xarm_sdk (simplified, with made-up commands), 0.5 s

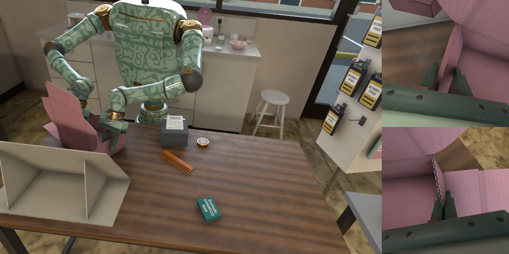R 516 -111 18, 50 -3 -86, -5 -100 0, 2. L 538 123 46, 45 -2 -89, -7 -100 -2, 35. Base. Camera 1088 696 686, -76 -30 -57, -42 90 8
right.set_servo_cartesian([516.3, -111.3, 18.2, 179.7, -30.4, -2.9])
right.set_gripper_position(19)
left.set_servo_cartesian([538.3, 123.3, 45.8, -179.0, -27.1, -4.7])
left.set_gripper_position(270)
base.move(0.0, 0.0, 0.0)

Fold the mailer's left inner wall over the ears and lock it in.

right.set_servo_cartesian([515.1, -110.0, 3.0, 180.1, -29.3, -2.3])
right.set_gripper_position(0)
left.set_servo_cartesian([573.4, 127.0, 44.1, -179.2, -26.9, -11.8])
left.set_gripper_position(268)
base.move(0.0, 0.2, 0.0)
